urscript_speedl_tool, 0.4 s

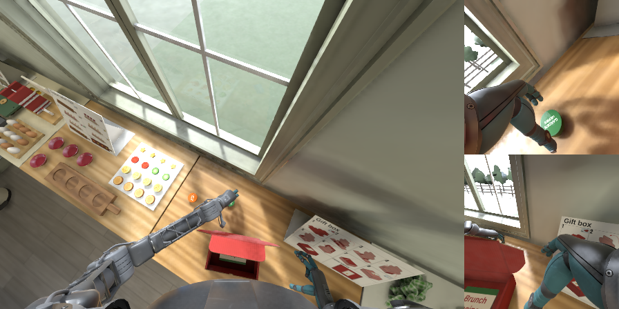R 253 744 -204, -51 84 18, 34 0 94, 96, tips 15 -12 123, 24 106 124, 6 106 125, -10 41 66. L -13 915 76, -1 100 -1, -73 -1 -69, 82, tips 15 2 124, 23 -96 125, 6 -94 125, -10 -40 66. Base. Head 0 69. Camera 964, 0 93 36, 100 0 0

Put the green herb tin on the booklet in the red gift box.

speedl(in_tool([0.000, 0.000, 0.000, 0.00, 0.00, 0.00]), a=5) # right
rq_move(0) # right
set_thumb([0.000, 0.000, 0.000]) # right
set_index([0.000, 0.000, 0.000]) # right
set_middle([0.000, 0.000, 0.000]) # right
set_ring([0.000, 0.000, 0.000]) # right
speedl(in_tool([0.000, 0.000, 0.072, 0.00, 0.00, 0.00]), a=5) # left
rq_move(38) # left
set_thumb([0.000, 0.003, 0.000]) # left
set_index([0.000, 0.006, 0.000]) # left
set_middle([0.000, 0.000, 0.000]) # left
set_ring([0.000, 0.000, 0.000]) # left
set_base([0.000, 0.000, 0.000])
set_head([0.00, 0.00])
